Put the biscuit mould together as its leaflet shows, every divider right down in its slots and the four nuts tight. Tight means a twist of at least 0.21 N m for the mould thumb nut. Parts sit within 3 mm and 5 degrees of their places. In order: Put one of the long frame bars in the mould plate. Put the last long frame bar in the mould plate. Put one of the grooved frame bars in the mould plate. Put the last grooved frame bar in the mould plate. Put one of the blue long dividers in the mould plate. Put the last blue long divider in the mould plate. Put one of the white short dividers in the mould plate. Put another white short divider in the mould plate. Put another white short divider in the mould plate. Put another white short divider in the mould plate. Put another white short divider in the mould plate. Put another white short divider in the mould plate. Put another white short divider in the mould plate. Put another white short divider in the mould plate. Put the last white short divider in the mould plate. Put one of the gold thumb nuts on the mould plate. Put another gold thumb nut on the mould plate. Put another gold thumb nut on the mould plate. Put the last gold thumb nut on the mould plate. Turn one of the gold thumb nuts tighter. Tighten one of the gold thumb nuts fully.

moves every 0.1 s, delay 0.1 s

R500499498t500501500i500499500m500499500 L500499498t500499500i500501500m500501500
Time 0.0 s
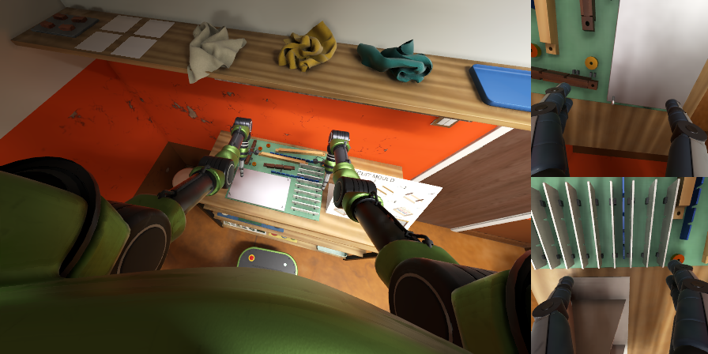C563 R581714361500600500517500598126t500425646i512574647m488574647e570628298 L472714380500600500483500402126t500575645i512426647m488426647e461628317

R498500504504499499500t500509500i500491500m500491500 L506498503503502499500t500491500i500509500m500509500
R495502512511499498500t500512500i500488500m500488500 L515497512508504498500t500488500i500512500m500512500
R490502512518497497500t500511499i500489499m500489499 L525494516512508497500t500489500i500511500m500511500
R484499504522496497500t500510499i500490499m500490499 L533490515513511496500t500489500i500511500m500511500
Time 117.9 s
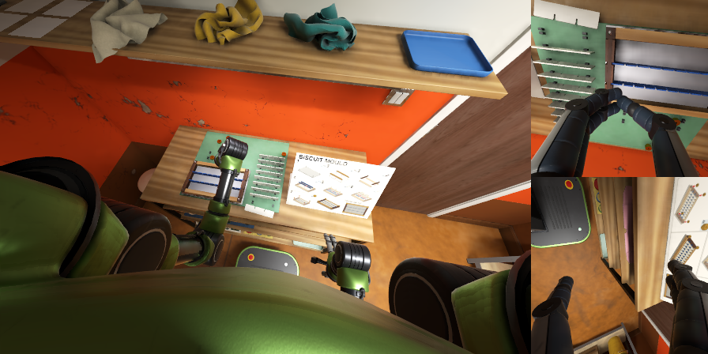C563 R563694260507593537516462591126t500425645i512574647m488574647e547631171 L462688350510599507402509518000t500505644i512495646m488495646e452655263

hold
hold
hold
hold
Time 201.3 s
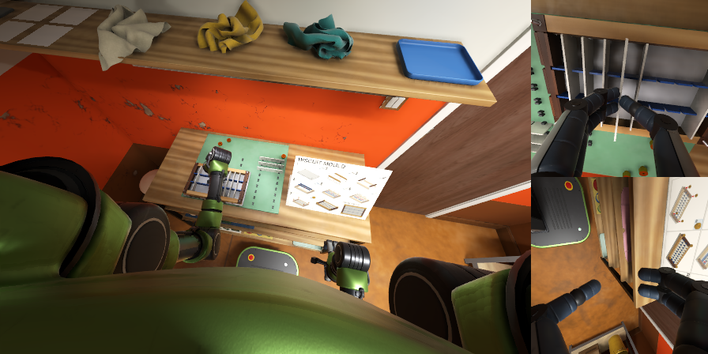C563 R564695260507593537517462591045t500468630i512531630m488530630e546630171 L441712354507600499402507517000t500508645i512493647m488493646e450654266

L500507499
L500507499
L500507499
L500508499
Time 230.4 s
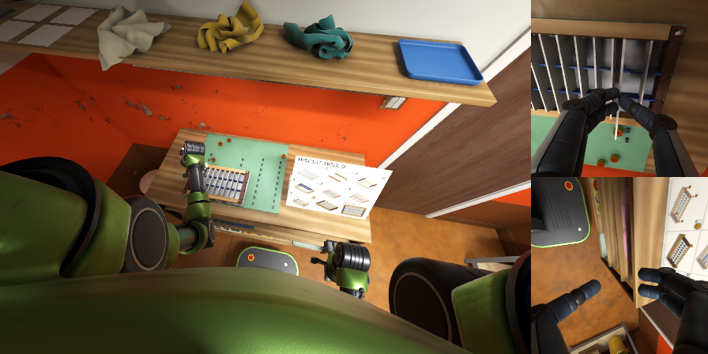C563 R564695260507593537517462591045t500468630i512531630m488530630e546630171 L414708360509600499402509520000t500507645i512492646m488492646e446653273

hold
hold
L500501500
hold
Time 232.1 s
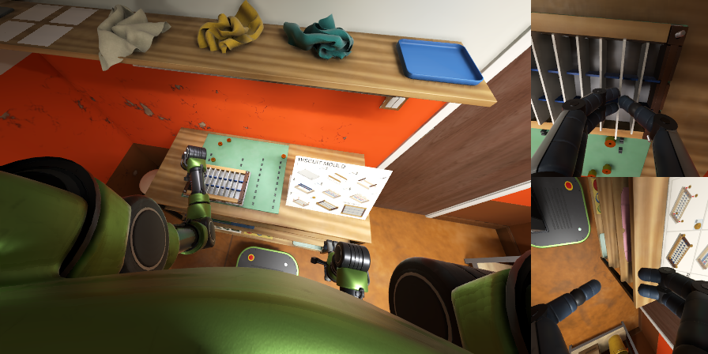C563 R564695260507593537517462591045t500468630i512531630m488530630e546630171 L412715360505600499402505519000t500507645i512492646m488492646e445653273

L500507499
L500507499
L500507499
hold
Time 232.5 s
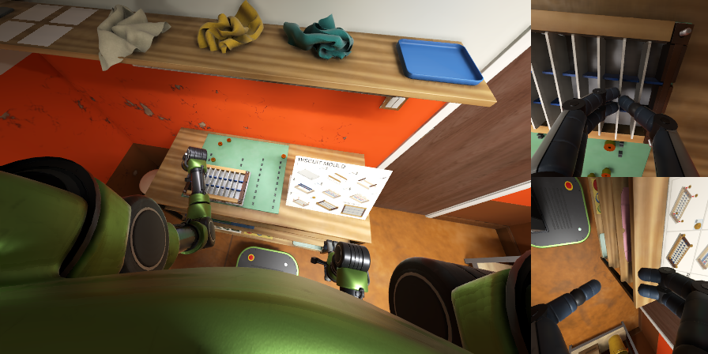C563 R564695260507593537517462591045t500468630i512531630m488530630e546630171 L412717360505600499402505519000t500507645i512492646m488492646e445653273

hold
hold
hold
L500500500
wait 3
Lt500495498i500506498m500505498
Lt500499500i500501500m500501500
Lt500501500i500499500m500499500
Lt500502500i500497500m500498500
Lt500503500m500497500
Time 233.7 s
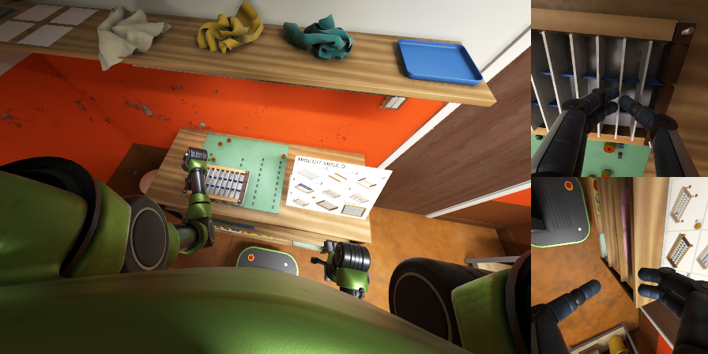C563 R564695260507593537517462591045t500468630i512531630m488530630e546630171 L412718360505600500402505519000t500508645i512491647m488491647e445653273

hold
Lt500502500m500499500
Lt500502500
L500497499
L500492499m500499500
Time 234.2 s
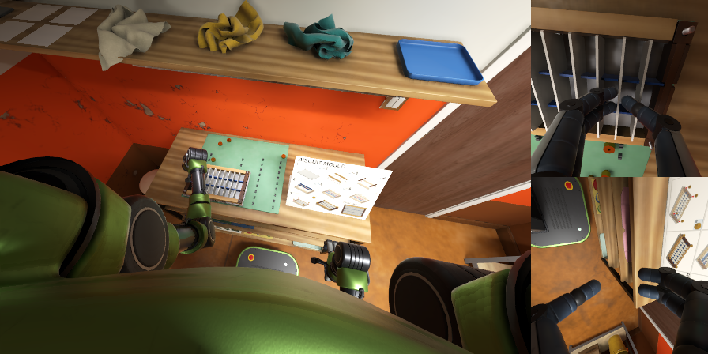C563 R564695260507593537517462591045t500468630i512531630m488530630e546630171 L412718360505600499402505519006t500512645i512489646m488489647e445652273

L501486499i500499500
L501478499
L506474501500503500500
L519473506500510501500
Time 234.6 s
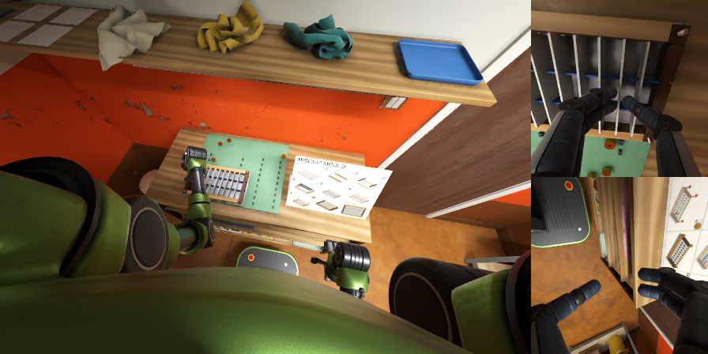C563 R564695260507593537517462591045t500468630i512531630m488530630e546630171 L412715360505600500402505519008t500513645i512488646m488488647e445653273

L536474513500519501500
L553472520500528501500
L564470525500534501500
L571468527501538501500
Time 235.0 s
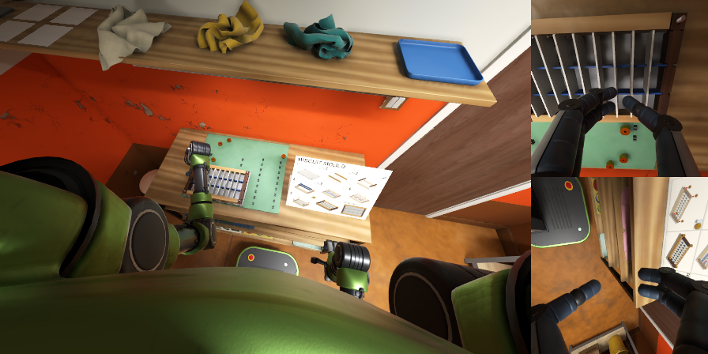C563 R564695260507593537517462591045t500468630i512531630m488530630e546630171 L420707363504600499406504534008t500513645i512488647m488488647e447653272

L574467528501540501500
L575467528501540500500
L575467528501541500500
L574466528501540500500
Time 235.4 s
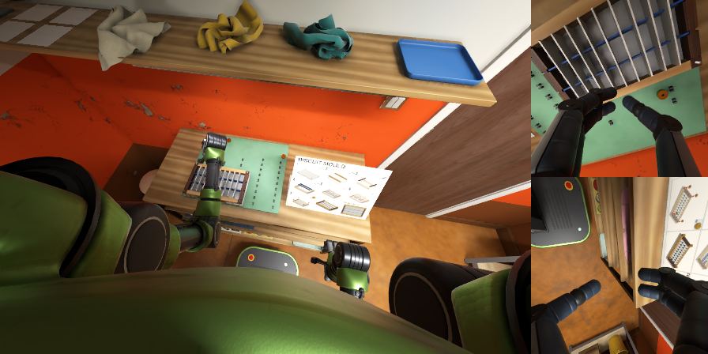C563 R564695260507593537517462591045t500468630i512531630m488530630e546630171 L442697372501600498427502568008t500513645i512488647m488488647e451652275

L574466528501541500500
L574466528501540500500
L573467527501540500500
L572467527501539499500
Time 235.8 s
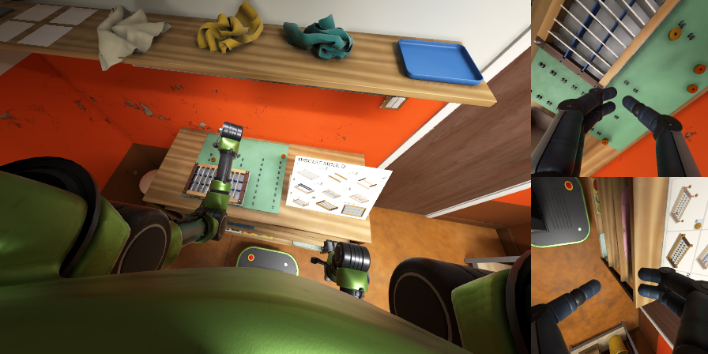C563 R564695260507593537517462591045t500468630i512531630m488530630e546630171 L464687380500600498462502593008t500513645i512488647m488488647e455650282

L565470524501535499500
L553475520501529499500
L538482514501521499500
L522489508
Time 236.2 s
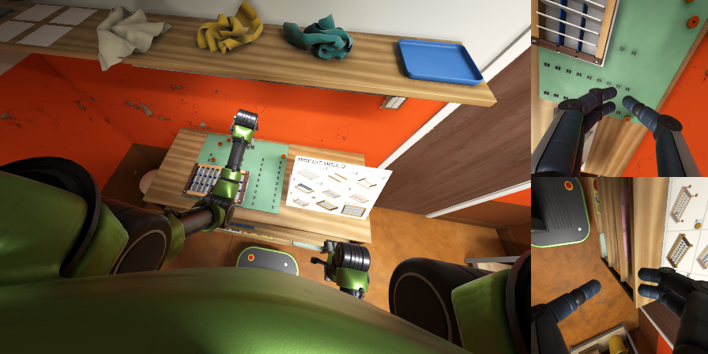C563 R563695260507593537517462591045t500468630i512531630m488530630e546630171 L485678388499600499500501600008t500513645i512488647m488488647e461646292

L510494503501506499500
hold
L500499499
hold
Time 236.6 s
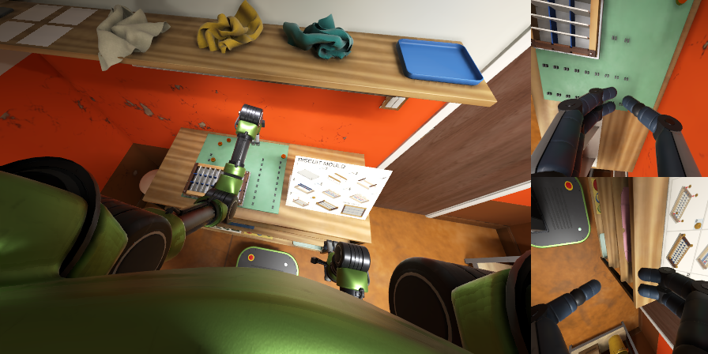C563 R563695260507593537517462591045t500468630i512531630m488530630e546629171 L490676391500600500511500599008t500513645i512488647m488488647e463644294

hold
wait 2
L499499498
hold
hold
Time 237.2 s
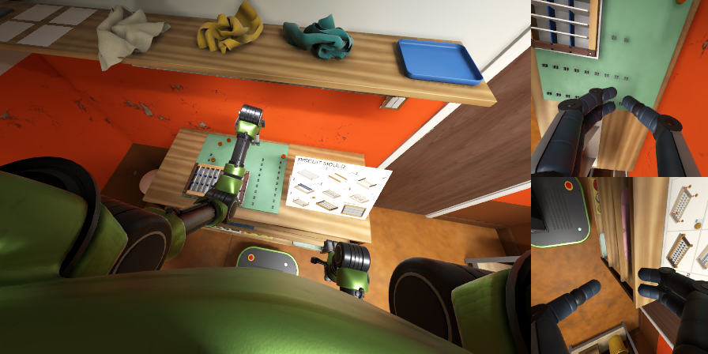C563 R563695260507593537517462591045t500468630i512531630m488530630e546630171 L490676391500600500511500599008t500513645i512488647m488488647e463644294

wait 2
R500501499 L500500499
R500505499e500505500 L500504499e500505500
R500512499e500512500 L500511499e500512500
R499520499e500520500 L500520499e500520500
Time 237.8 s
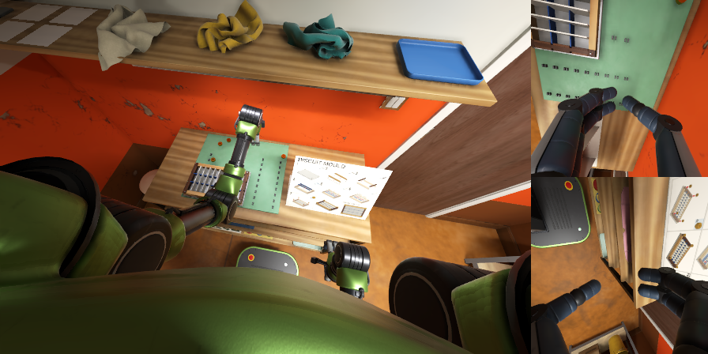C563 R564696260507593537517462591045t500468630i512531630m488530630e546629171 L490676391500600500511500599008t500513645i512488647m488488647e463644294

R499528499e500526500 L500528499e500526499
R499533499e500529500 L499533499e500529498
R500533499e500530500 L499533499e500530499
R500531499e500530500 L499531499e500530499
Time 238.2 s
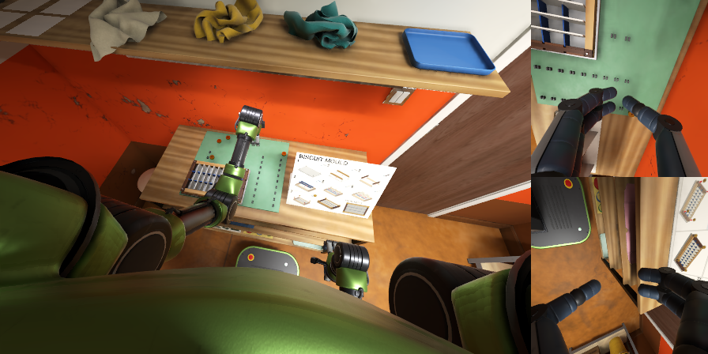C563 R563697260507593537517462591045t500468630i512531630m488530630e546628171 L490677391500600500511500599008t500513645i512488647m488488647e463643294

R500529499e500530500 L500529499e500530500
R500530499e500530500 L500529498e500530500
R500530499e500530500 L500529498e500530500
R500529499e500530500 L500528499e500530500
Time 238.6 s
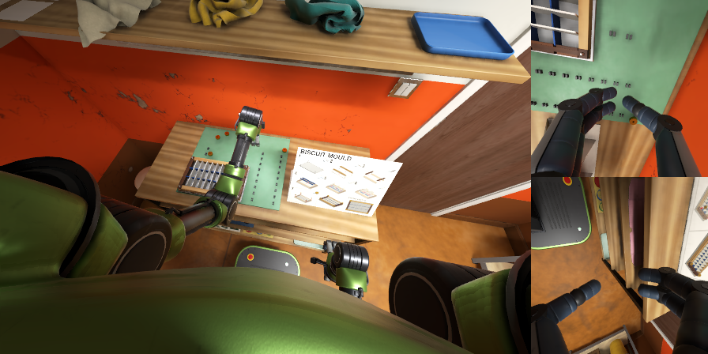C563 R564697260507593537517462591045t500468630i512531630m488530630e546628171 L490677391500600500511500599008t500513645i512488647m488488647e463643294

R500530499e500530500 L500529499e500530500
R499529499e500530500 L500528499e500530500
R499529499e500530500 L499529499e500530500
R499527499e500530500 L499527499e500530501
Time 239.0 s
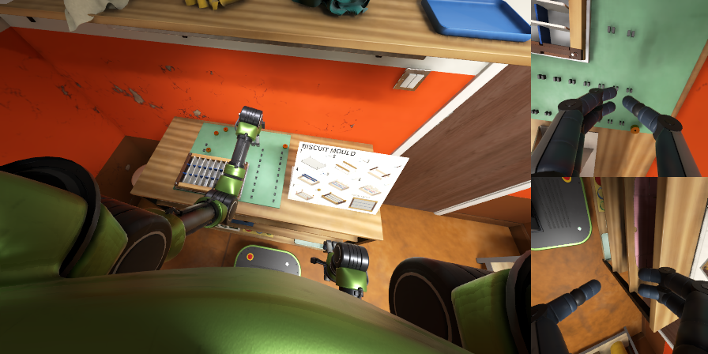C563 R564697260507593537517462591045t500468630i512531630m488530630e546629171 L490677390500600500511500599008t500513645i512488647m488488647e463643294

R500522499e500529499 L499522499e501528502
R500515499e500521500 L500514499e501520502
hold
L500502499
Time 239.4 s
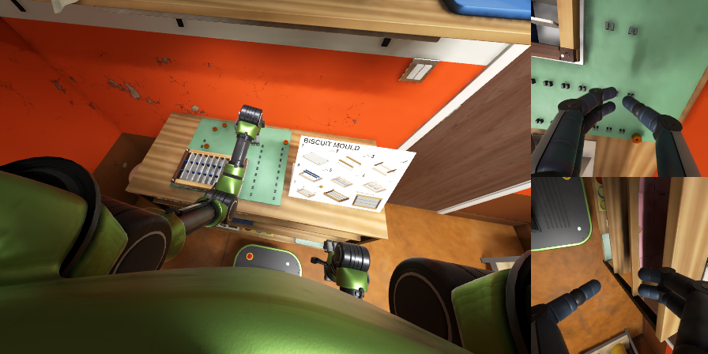C563 R564695260507593537517462591045t500468630i512531630m488530630e546629171 L490676391500600500511500599008t500513645i512488647m488488647e463644294

hold
hold
L508502501500497500500t500506500i500494500m500494500
L518505504500493500500t500512500i500488500m500488500
L535509509500487500500t500511500
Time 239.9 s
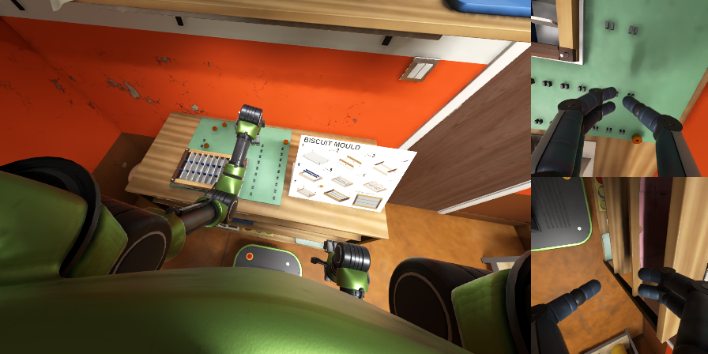C563 R564695260507593537517462591045t500468630i512531630m488530630e546630171 L490676391500600500510500599010t500514645i512487646m488487647e463644294

L550512513500481500500
L562515516500477500500
L568517517501474500500
L569517517501474500500
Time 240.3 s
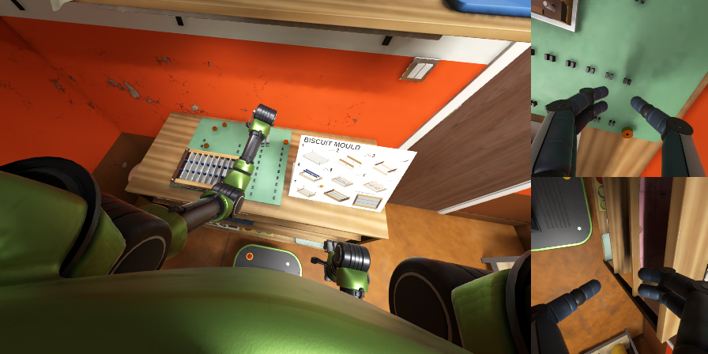C563 R564695260507593537517462591045t500468630i512531630m488530630e546630171 L503679394500600499494501600031t500525645i512476647m488476647e470640300

L565515516501475500500
L554512513501479500500
L540508510501484500500
R499499499 L524505505
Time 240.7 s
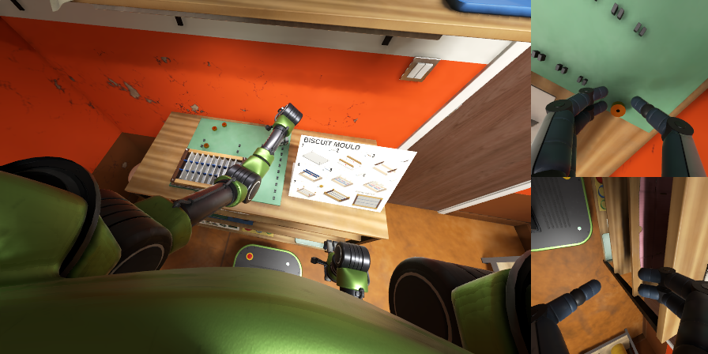C563 R563695260507593537517462591045t500468630i512531630m488530630e546629171 L523685400500600499468501595032t500525645i512476647m488476647e484628309

hold
hold
hold
hold
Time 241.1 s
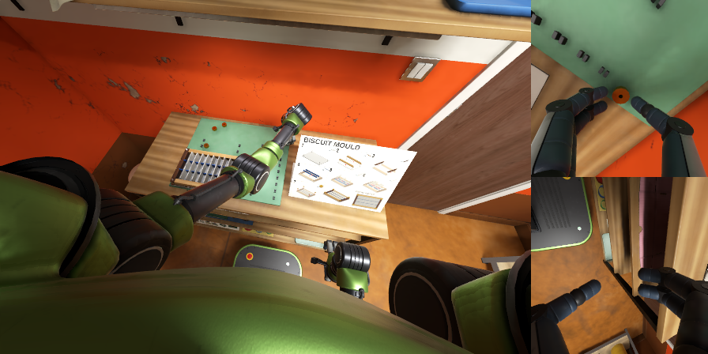C563 R563695260507593537517462591045t500468630i512531630m488530630e546629171 L529686401500600500460500592032t500525645i512476647m488476647e489621313

hold
L499504500
L499509501
L499514501
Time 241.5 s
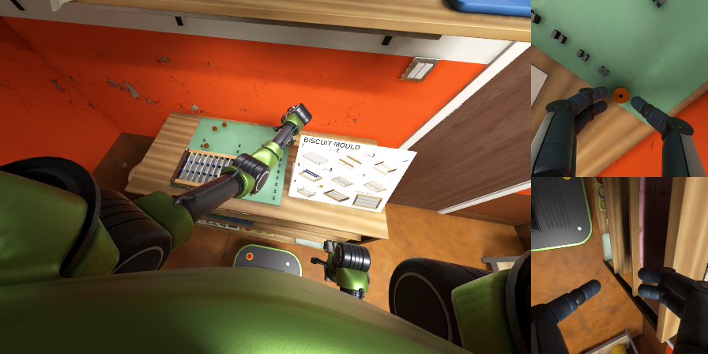C563 R563695260507593537517462591045t500468630i512531630m488530630e546629171 L529687401500600500460500592032t500525645i512476647m488476647e489621313

L499514501
L499511500
L499506499
hold
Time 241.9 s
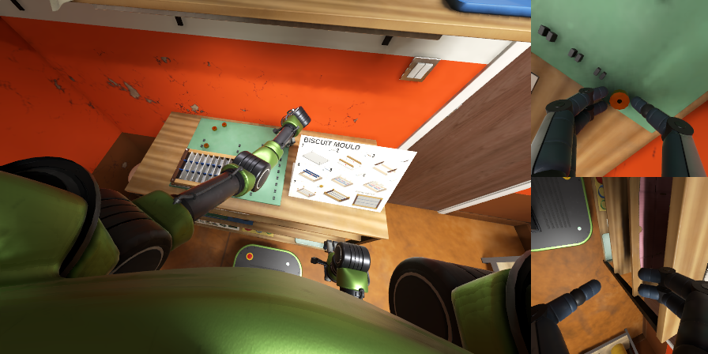C563 R563695260507593537517462591045t500468630i512531630m488530630e546629171 L529691402500600500460500592032t500525645i512476647m488476647e490620314

hold
hold
Lt500495500i500505500m500505500
hold
Lt500495500i500505500m500505500
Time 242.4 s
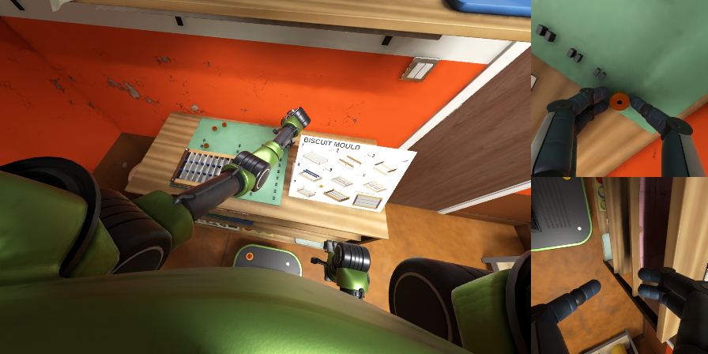C563 R563695260507593537517462591045t500468630i512531630m488530630e546629171 L529691402500600500460500592027t500522645i512478647m488478647e490620314

Lt500495500i500505500m500505500
Lt500495500i500505500m500505500
Lt500501500i500501500m500505500
Lt500497499i500502499m500502499
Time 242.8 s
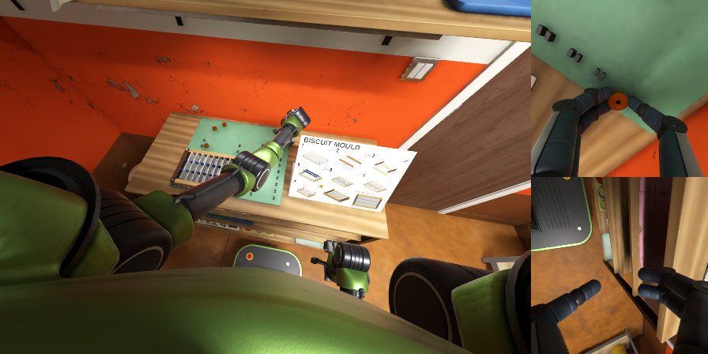C563 R563695260507593537517462591045t500468630i512531630m488530630e546629171 L529691402500600500460500592020t500519646i512482647m488482647e490620314

Lt500493497i500504498m500504498
Lt500490496i500506497m500505497
Li500507498m500506498
L499494499
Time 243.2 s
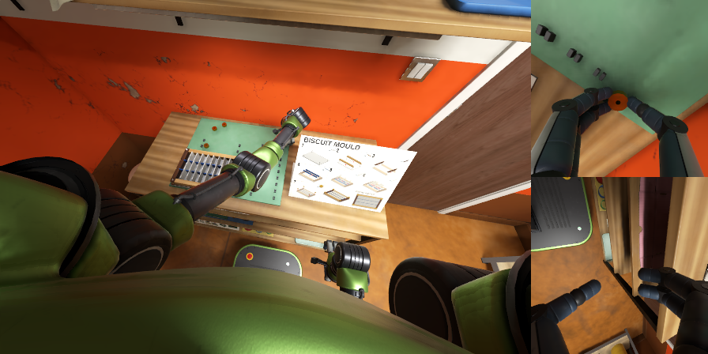C563 R563695260507593537517462591045t500468630i512531630m488530630e546629171 L529691402500600500460500592018t500518645i512482646m488483646e490620314

L499486499
L498473498m500507498
L497459498500499500500t500493498
L486456492500497500500
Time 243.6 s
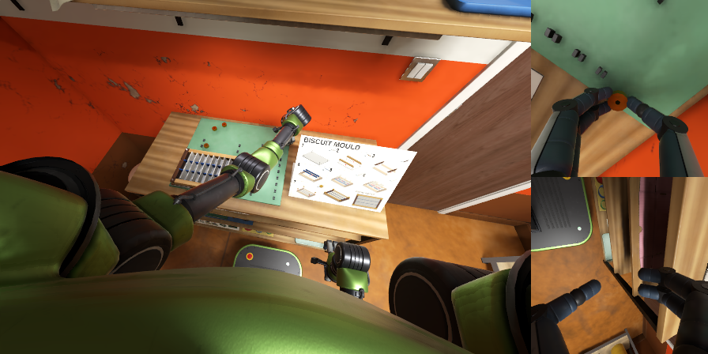C563 R563695260507593537517462591045t500468630i512531630m488530630e546629171 L529688401500600500460500592018t500517645i512482647m488483647e489621314

L470463483500494500500
L453477473500491500500
L442488466500489500500
L436494463500488500500
